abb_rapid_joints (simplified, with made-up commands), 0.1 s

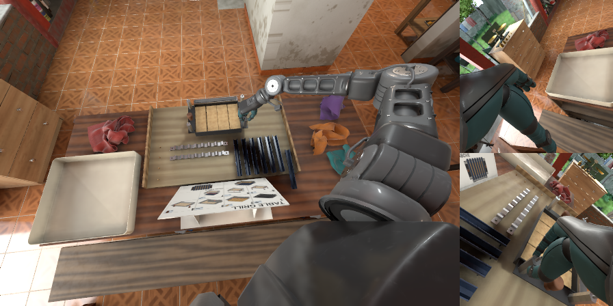R joints -9 80 -20 97 111 -37 -59, 430 -446 964, 0 0 -100, 68 73 0, 7, tips 15 31 124, 15 63 126, 6 44 74, -10 40 66. L joints 1 66 37 120 72 -98 15, 422 476 1323, 0 0 -100, -100 0 0, 96, tips 15 12 123, 21 -106 124, 4 -106 125, -13 -107 122. Torso joints 598. Base. Head -50 68. Camera 197 -44 1657, 24 -29 -93, -77 -64 0
T_ROB_R: MoveAbsJ [-8.6,80.4,-20.1,97.3,110.6,-36.9,-58.8], v10, fine, tool0;
T_ROB_R: g_MoveTo 7.5;
T_ROB_R: Set_thumb [14.8,30.8,124.4];
T_ROB_R: Set_index [15.2,62.8,126.0];
T_ROB_R: Set_middle [5.9,43.7,74.4];
T_ROB_R: Set_ring [-9.7,40.1,65.9];
T_ROB_L: MoveAbsJ [1.4,65.8,36.6,120.4,72.4,-98.5,14.7], v10, fine, tool0;
T_ROB_L: g_MoveTo 96.0;
T_ROB_L: Set_thumb [15.0,12.0,123.1];
T_ROB_L: Set_index [21.1,-105.6,124.2];
T_ROB_L: Set_middle [4.0,-106.2,125.3];
T_ROB_L: Set_ring [-12.5,-106.9,121.5];
Set_torso [598.4];
Set_base [0.0,0.0,0.0];
Set_head [-50.1,68.0];

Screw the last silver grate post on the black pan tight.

T_ROB_R: g_MoveTo 0.0;
T_ROB_R: Set_thumb [16.7,50.6,117.5];
T_ROB_R: Set_index [18.9,40.9,117.6];
T_ROB_R: Set_middle [5.9,43.8,72.0];
T_ROB_R: Set_ring [-9.7,40.1,63.9];
